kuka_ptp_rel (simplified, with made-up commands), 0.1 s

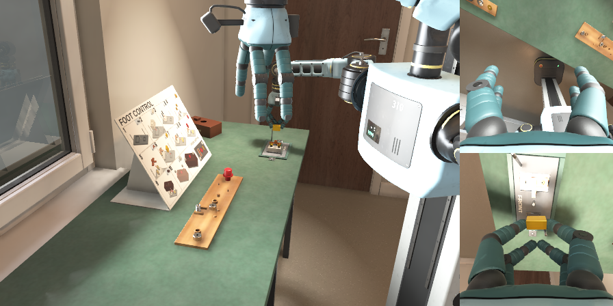R joints 92 126 -99 84 -90 83 161, 141 -695 96, 0 1 -100, 93 -38 0, 25, tips 19 -20 131, 19 21 131, -19 9 127, -19 -7 127. L joints 149 25 -127 70 -40 104 -56, 468 186 452, 0 0 -100, 0 -100 0, 112, tips 19 66 131, 19 -66 131, -19 -66 131, -19 66 131. Torso joints 576. Base. Camera 636 766 617, -19 -90 -39, -98 20 2

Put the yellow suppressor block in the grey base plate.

R: PTP_REL {A1 0.27, A2 -0.32, A3 -1.90, A4 -0.76, A5 0.27, A6 -1.70, A7 -0.09}
R: GRIP(10.2)
